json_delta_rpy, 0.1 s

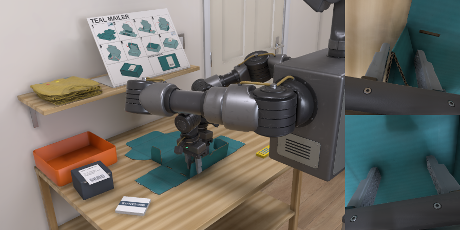R 571 36 16, -1 12 -99, -100 -8 0, 70. L 490 132 34, 1 -12 -99, 100 7 0, 38. Camera -368 898 714, 73 -57 -37, -63 -77 -6

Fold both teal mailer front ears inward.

{"left": {"position": {"x": 0.4, "y": 0.5, "z": 7.1}, "grip": 0.57}}
